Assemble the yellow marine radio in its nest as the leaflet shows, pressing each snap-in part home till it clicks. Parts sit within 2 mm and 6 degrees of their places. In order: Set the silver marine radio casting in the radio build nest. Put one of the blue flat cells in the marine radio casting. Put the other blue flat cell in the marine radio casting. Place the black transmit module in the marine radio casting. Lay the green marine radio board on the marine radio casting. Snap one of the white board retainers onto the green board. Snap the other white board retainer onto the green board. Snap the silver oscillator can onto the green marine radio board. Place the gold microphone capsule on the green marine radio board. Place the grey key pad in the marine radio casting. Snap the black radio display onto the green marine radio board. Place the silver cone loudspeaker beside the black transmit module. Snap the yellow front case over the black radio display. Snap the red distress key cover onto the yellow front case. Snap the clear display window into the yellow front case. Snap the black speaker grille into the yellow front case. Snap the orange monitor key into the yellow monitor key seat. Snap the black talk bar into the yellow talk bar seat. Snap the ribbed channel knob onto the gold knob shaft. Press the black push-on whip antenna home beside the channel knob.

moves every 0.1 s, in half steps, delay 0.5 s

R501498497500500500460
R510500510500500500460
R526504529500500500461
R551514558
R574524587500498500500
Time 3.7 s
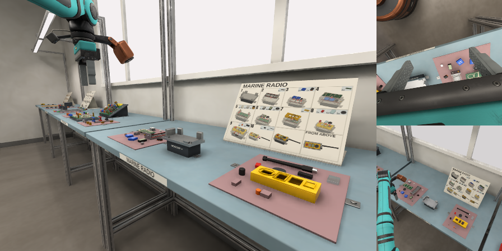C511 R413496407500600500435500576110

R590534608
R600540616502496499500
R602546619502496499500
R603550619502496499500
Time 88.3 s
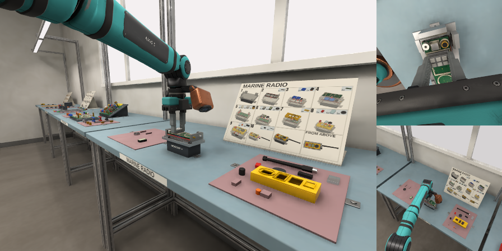C511 R490540414500600500572500570033

R501482497
R501454497
R492436502500484500500
R476436511500458500500
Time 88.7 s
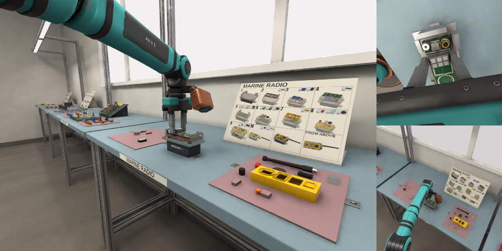C511 R490540414500600500572500570044

R462454522500430500500
R452474529500408500500
R447490532500396500500
R443500534500392500500
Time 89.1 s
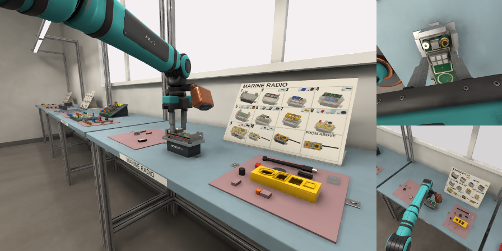C511 R490536414500600500571500570044

R443506534500390500500
R443508534501390502500
R445510533501390502500
R447510532503390501500
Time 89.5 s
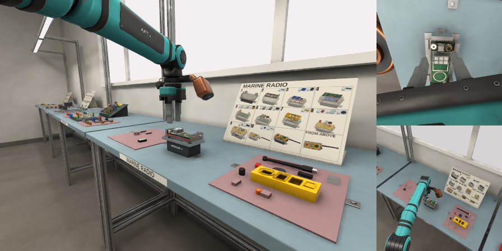C511 R484531418500600499538501593044

R449512531503390501500
R449512531503390501500
R449514531501390502500
R449514531501390502500
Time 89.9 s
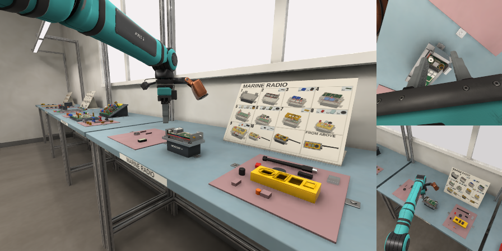C511 R476532423500600499481501598044

R447514532500390500500
R447514532501390502500
R446516530501390502500
R447520532501390502500
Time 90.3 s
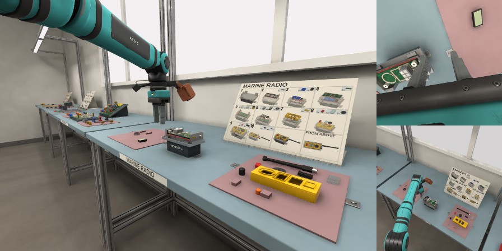C511 R469534428500600500431501573044

R449522531501392502500
R447526532501390502500
R450526530501396502500
R455528526501404502500
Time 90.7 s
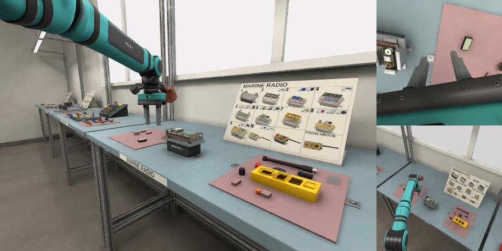C511 R461537434500600500403500523044

R462530522500420500500
R470532517500440500500
R479532512500460500500
R487530505501478502500
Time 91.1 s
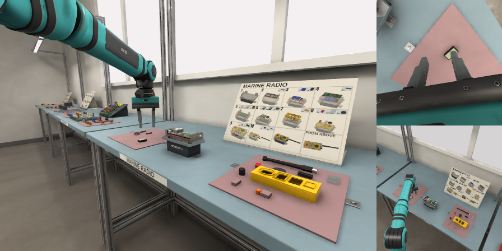C511 R453541439500600500405500468044

R494522501
hold
R499506498
hold
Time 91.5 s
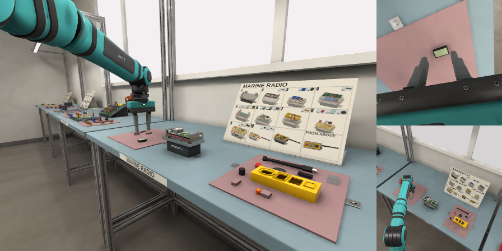C511 R448546442500600500424500436044

hold
hold
hold
R500516496502500499503
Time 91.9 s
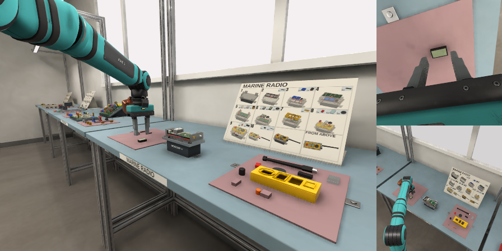C511 R447549443500600500426500432044

R500532496
R500540496
R501536497
hold
R499510498
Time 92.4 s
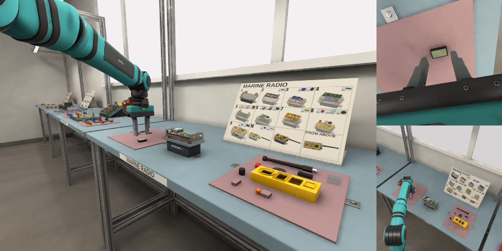C511 R447550443500600500426500432044

hold
hold
hold
R501498497500500500476
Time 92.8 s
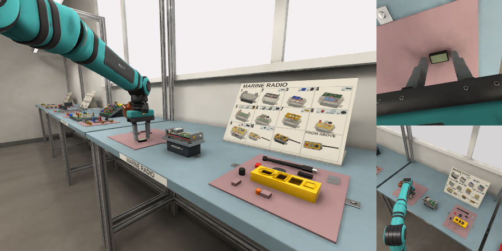C511 R447556443500600500426500432047

hold
hold
hold
R501492497
R503470496
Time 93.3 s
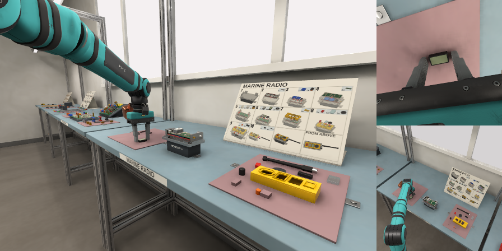C511 R447556443500600501426500432047

R507440492
R528406477500498500500
R554386458
R586388438
R610400422500498500500
